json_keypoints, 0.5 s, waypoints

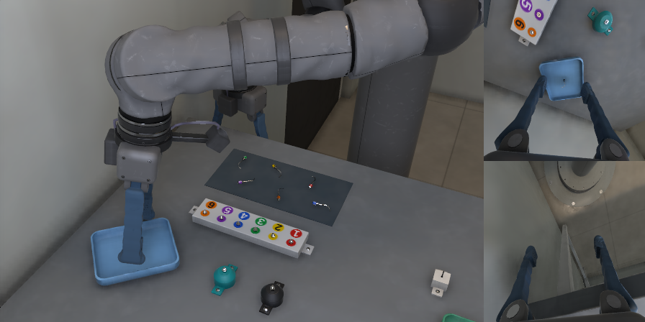R 315 -171 692, 0 0 -100, 0 100 0, 124. L 675 -60 827, 16 -7 -98, 78 62 8, 76. Camera 992 384 1371, -61 -49 -63, -63 78 0
{"right": {"points": [314.6, -171.3, 811.8, 314.6, -243.2, 691.7, 314.6, -99.2, 691.8]}, "left": {"points": [655.2, -51.5, 944.8, 712.0, -30.3, 830.7, 637.2, -89.7, 822.7]}}

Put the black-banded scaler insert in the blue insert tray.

{"right": {"points": [314.6, -171.1, 811.8, 314.5, -243.1, 691.8, 314.5, -99.1, 691.8]}, "left": {"points": [643.2, -44.4, 1029.0, 718.3, -9.1, 916.4, 605.8, -98.2, 905.4]}}
